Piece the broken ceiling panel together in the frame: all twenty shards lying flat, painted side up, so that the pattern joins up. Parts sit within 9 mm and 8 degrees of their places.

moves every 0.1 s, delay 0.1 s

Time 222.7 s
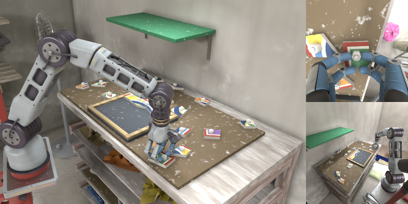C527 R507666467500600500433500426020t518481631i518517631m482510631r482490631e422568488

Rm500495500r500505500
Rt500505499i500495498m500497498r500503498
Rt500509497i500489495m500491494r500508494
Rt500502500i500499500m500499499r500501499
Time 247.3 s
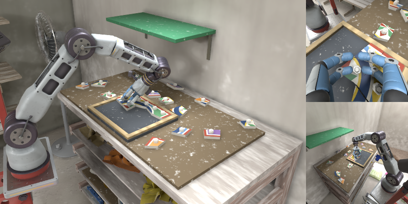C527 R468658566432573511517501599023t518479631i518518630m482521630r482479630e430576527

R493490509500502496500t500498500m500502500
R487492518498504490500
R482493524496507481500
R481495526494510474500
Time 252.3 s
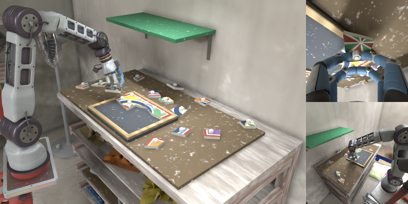C527 R461648583537593497508500600014t518485631i518515631m482505629r482495629e381553519

R520498480500472500500
R520499481500472500500
R519500480500472500500
R519500480500472500500
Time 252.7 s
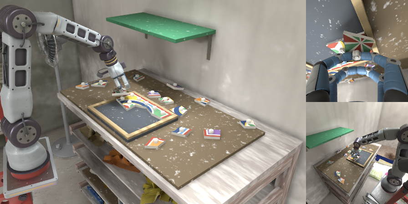C527 R469648575536593512470500595014t518485631i518515631m482505629r482495629e380552513

R519501479500472500500
R519501479500472500500
R520502478499473500500
R520505477499473500500
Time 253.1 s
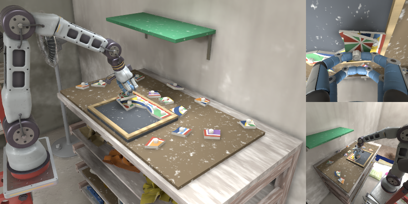C527 R477648567529593524437500577014t518485631i518515631m482505629r482495629e382552511

R520508476500475500500
R518510479500478500500
R515513483500483500500
R509513490500490500500
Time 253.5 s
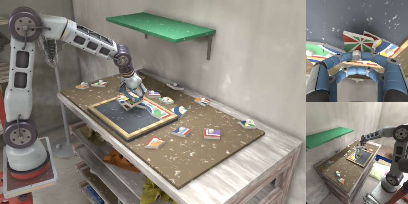C527 R484652559521593531416500555014t518485631i518515631m482505629r482495629e390554510

R504511494
R500506498499499500500
hold
R500500501
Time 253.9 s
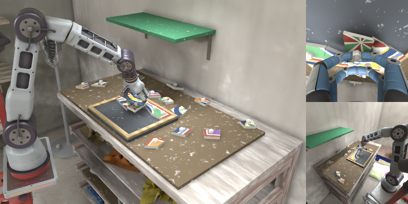C527 R485655557520593532414500552014t518485631i518515631m482505629r482495629e392554511

hold
hold
R500504500500503501500
R501508500500505501500
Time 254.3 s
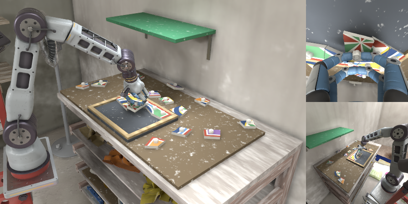C527 R485655557520593532415500553014t518485631i518515631m482505629r482495629e393555511

R501511501
R500510501
R499508502
R500505502
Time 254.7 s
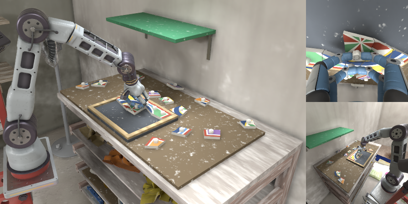C527 R485660558520593531417500556014t518485631i518515631m482505629r482495629e395555512

R500502501
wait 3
Rt500505497i500491495m500493496r500507496
R500499500t500501500i500499500m500499500r500501500
Rt500499500i500501500m500501500r500499500
R500498500
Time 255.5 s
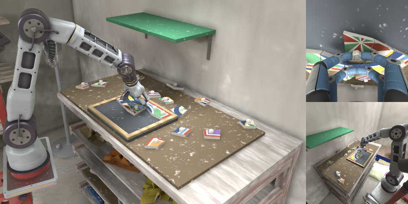C527 R485660558520593531417500555016t518484631i518516631m482506630r482494630e395555512

R500494500t500499499i500500499m500501499r500499499
R499488501t500499499i500500499
R494482509499501501500t500495500i500504500m500504500r500496500
R487479520499503501500t500493500i500508500m500512501r500488501
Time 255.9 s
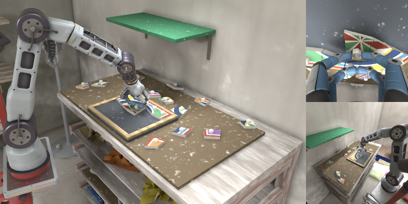C527 R485657558520593531417500556018t518483630i518516631m482508629r482492630e393555511

R478484534497505502500t500491500i500510500m500516501r500484501
R472491544496506503500t500494500m500514501r500486501
R468498550495508503500t500498500i500504500
R467499551495509504500t500501500i500501500
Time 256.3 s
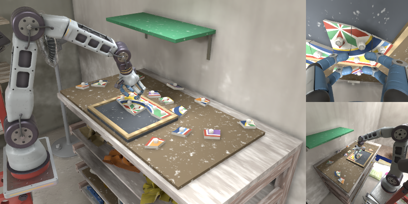C527 R475651573519595525421499561036t518474631i518526631m482523630r482477631e388554515

R467501551495510504500i500499500
R467501550495510505500
R467502550495511506500
R467501551495511506500
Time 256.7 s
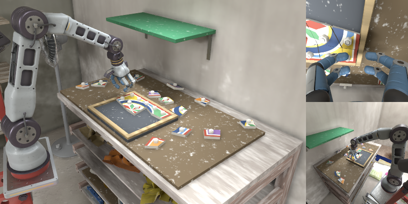C527 R462651593516597516430500572035t518475631i518526631m482525631r482475631e389556525

R467502551495511506500
R467501550495511506500
R468502550496510506500
R467502550496510506500
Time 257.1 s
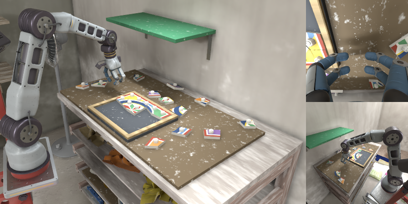C527 R448652613510599506442501582034t518475631i518525631m482525631r482475631e391560538

R467505550497509506500
R468507548497508505500
R472512541498506504500
R478516533499505503500
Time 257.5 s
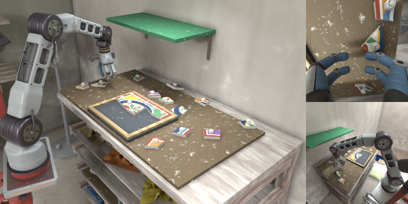C527 R435654633503600501452501588034t518475631i518525631m482525631r482475631e392568553

R487517520500503503500
R494514510
hold
R499503500500500500500
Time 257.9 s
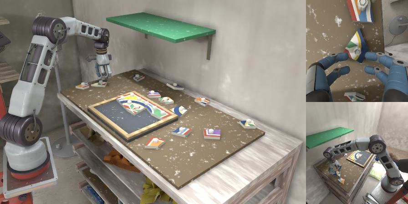C527 R430660640500600500456500590034t518475631i518525631m482525631r482475631e392571558

hold
R500500500
hold
R501502500t500504500i500496500m500497500r500504500
R501507500t500505500i500495500m500495500r500505500
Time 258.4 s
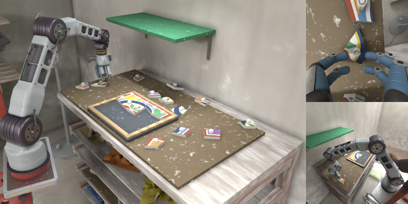C527 R430660640500600500456500590034t518475631i518525631m482525631r482475631e392571559

R500511500i500495500m500495500r500505500
R500512501t500503500i500495500m500495500r500505500
R500510500t500502500i500495500m500495500r500505500
R500507500t500502500i500495500m500495500r500505500
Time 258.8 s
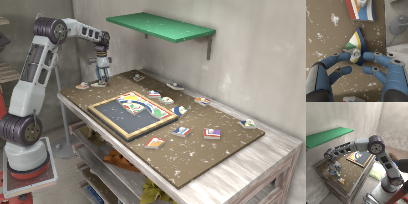C527 R430664640500600500456500590023t518480631i518519631m482519631r482481631e393572560

R500503500t500503500i500495500m500495500r500505500
Rt500503500i500495500m500495500r500505500
Rt500501500i500499500m500495500r500505500
Rt500499500m500495500r500505500
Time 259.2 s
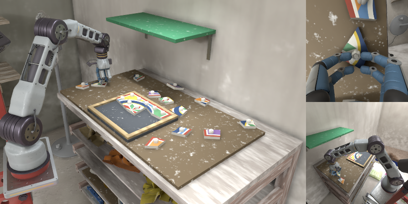C527 R430666640500600500456500590017t518482631i518515631m482513631r482487631e393572560

R500501500m500495500r500506499
Rm500495500r500506500
Rm500495500r500505500
Rt500504499i500497499m500498499r500502499
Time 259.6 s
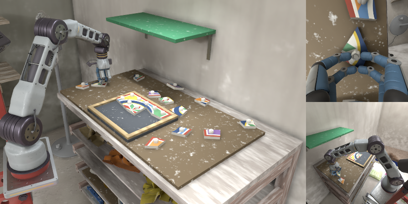C527 R430666640500600500456500590018t518481631i518515631m482508631r482493631e393572560

Rt500508497i500491495m500493495r500507495
Rt500511495i500485492m500488491r500512491
Rt500511494i500484491m500487491r500513491
Rt500512494i500483491m500486491r500514491
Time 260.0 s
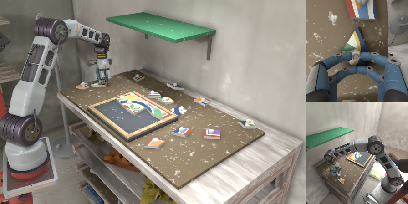C527 R430666640500600500456500590014t518484630i518514630m482506629r482495629e393572560

hold
R500498500
R500494500t500511494
R501487499500501500500
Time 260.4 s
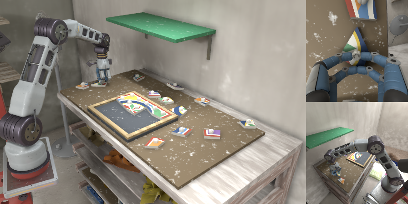C527 R430665640500600500456500590014t518485631i518515631m482506629r482495630e393572560

R504476494500504500500
R509468487500508500500
R518468473500515500500
R526474460500520500500
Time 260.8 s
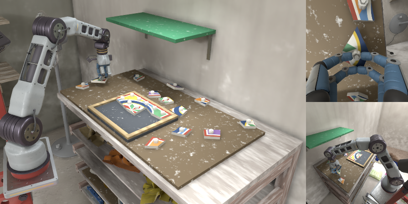C527 R433656637500600500462500593014t518485631i518515631m482506629r482495630e393568554

R531483450500525500500
R533490448500527500500
R533496448499529500500
R532498448499529500500
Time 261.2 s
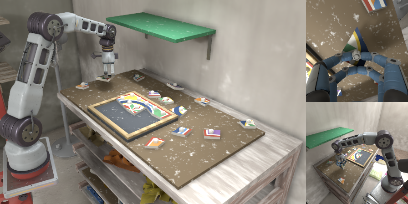C527 R445649617500600501497499600014t518485631i518515631m482506629r482495630e394562541

R531500448499530499500
R530500448499531499500
R529500449500532500500
R529500450500532500500
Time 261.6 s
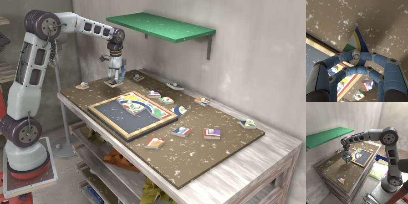C527 R457649596500600500539500592014t518485631i518515631m482506629r482495630e395559530

R529499450499533500500
R528500449499533500500
R528499449499532499500
R528500449499532499500
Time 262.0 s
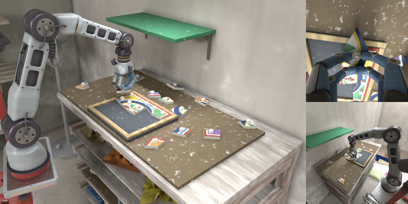C527 R469649575499600501576500565014t518485631i518515631m482506629r482495630e397557522

R529500449499531500500
R530500448500530500500
R530502448500528500500
R529506450499526499500
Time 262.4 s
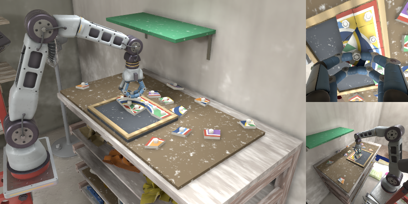C527 R481649554499600501596500528014t518485631i518515631m482506629r482495630e400557516

R526511456499522499500
R521514465499516500500
R513515479500510500500
R506513490
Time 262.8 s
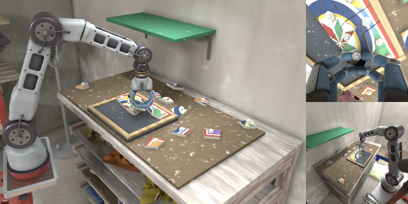C527 R490654538499600500600501500014t518485631i518515631m482506629r482495630e406559513

R501507497
hold
hold
Ri500482489
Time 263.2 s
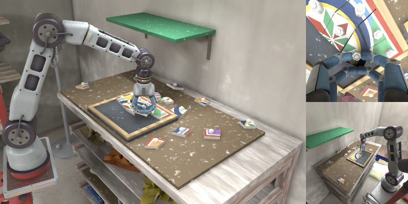C527 R491657536500600501600500498014t518485631i518515631m482506629r482495630e407560513

R500500500
R500501500500502499500
R500503500502504498500
R499505501502504497500
R500507500502503498500
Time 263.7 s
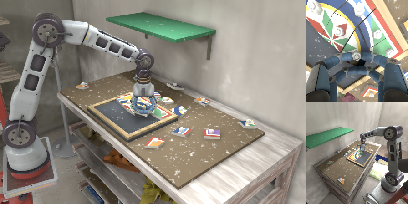C527 R491658536502600502600498495014t518485631i518515631m482506629r482495630e406559512

R500508501
R501509501
R500508503
R500506502
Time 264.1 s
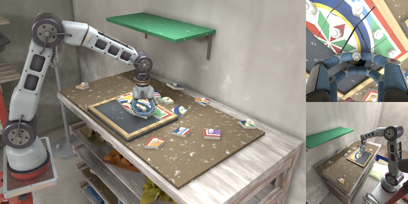C527 R491661537503600503600497493014t518485631i518515631m482506629r482495630e407560513

R500503502
hold
hold
hold
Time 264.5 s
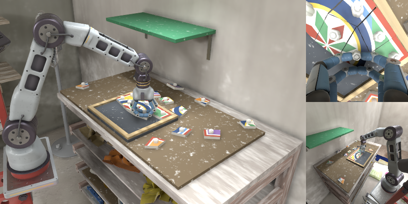C527 R491662538503600503600497493014t518485631i518515631m482506630r482495630e407560513

Rt500505497i500490495m500492496r500507496
Rt500500499i500499500m500499500r500501500
R500499499t500499500i500501500m500501500r500499500
R500498500
R500493500t500499500i500501500m500501500r500499500
R499488502m500501500r500499500
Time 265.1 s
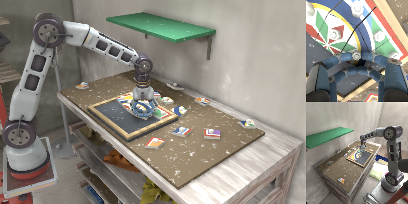C527 R491661538503600503600498493018t518483631i518517632m482508630r482493630e407560513

R499481510501500500500t500495500i500504500m500505500r500495500
R498477522502500500500t500493500i500507499m500512500r500488500
R496481539504500500500t500491501i500510499m500515500r500484500
R495488552507500500500m500513501r500486501
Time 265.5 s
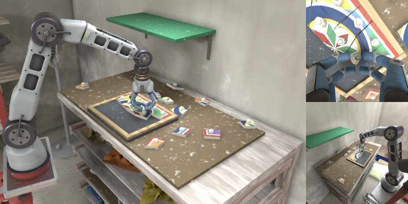C527 R490653546503600506600497493030t518476631i518522631m482517630r482484630e404559514

R494495559508501500500t500498500i500504500
R494497560510501500500t500501499i500499500r500496500
R494500561511501500500i500499500
R494501561511501499500
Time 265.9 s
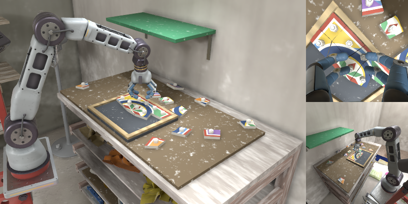C527 R488651570503598518600498491035t518474631i518525631m482525631r482475631e406560521

R494502561511500499500
R494502560512500499500
R494502560513501500500
R494503560513501499500
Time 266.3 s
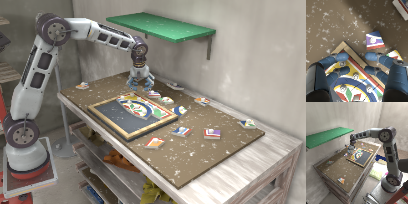C527 R486652595504594533600499490034t518475631i518525631m482525631r482475630e407563528

R494503561513501499500
R494504561512500499500
R494503560512500499500
R494503560512501499500
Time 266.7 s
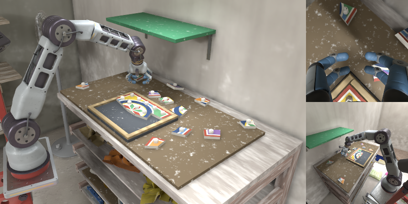C527 R483653620505588547599499490034t518475631i518525631m482525631r482475630e410567536

R494502560512501499500
R494501561511501499500
R495500561510500499500
R494501559510500499500
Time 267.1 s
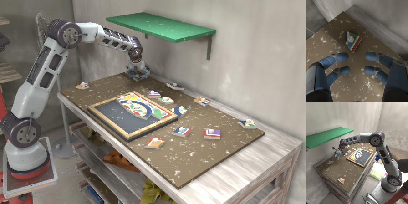C527 R481653645507580559599500489034t518475631i518525631m482525631r482475630e412572546

R495503552508500499500
R496505542506501499500
R498508528
R499508515502500500500
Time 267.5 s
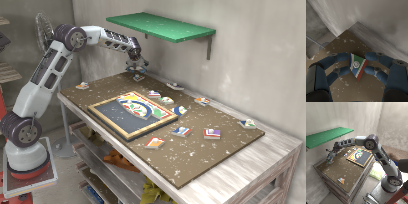C527 R479655663508575566599500488034t518475631i518525631m482525631r482475630e414579555

R500506506
hold
hold
hold
R500505499t500502500i500498500m500498500r500502500
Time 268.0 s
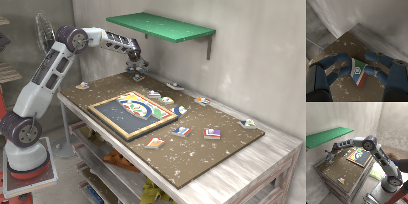C527 R479656664508574566599500488034t518475631i518525631m482525631r482475630e415580556

R500510498t500505500i500495500m500495500r500505500
R500513499m500495500
R500512499t500504500i500495500m500495500r500505500
R500510500i500495500m500495500r500505500
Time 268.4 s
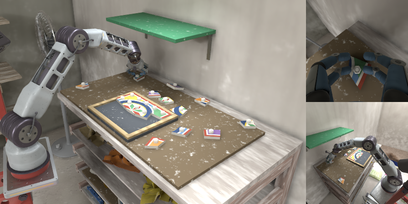C527 R479661664508574566599500488025t518480631i518521631m482520631r482480630e416581557

R500506500t500502500i500495500m500495500r500505500
R500502500t500502500i500495500m500495500r500505500
Rt500503500i500495500m500495500r500500501
Rt500504500i500495500m500500499r500499500
